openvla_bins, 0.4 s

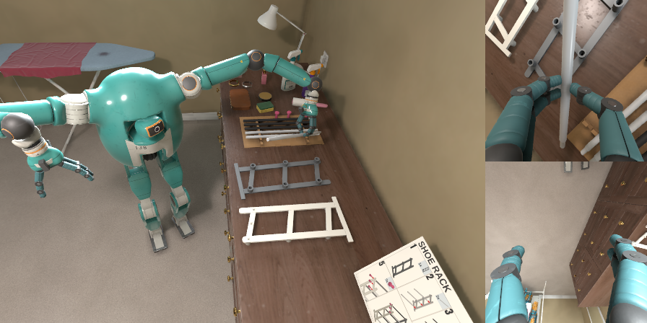R -565 72 941, 13 71 69, 89 -39 23, 126, tips 0 -75 146, 12 74 147, -12 74 147. L 303 -140 1445, -15 94 31, -68 -32 66, 8, tips 0 13 144, 12 -13 146, -12 -13 146. Base. Camera 1105, 4 -69 -72

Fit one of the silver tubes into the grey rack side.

128 128 128 128 128 128 255 128 128 128 128 128 128 128 128 128 128 143 97 86 88 125 0 128 128 129 128 129 127 128 128 128 128 128 128
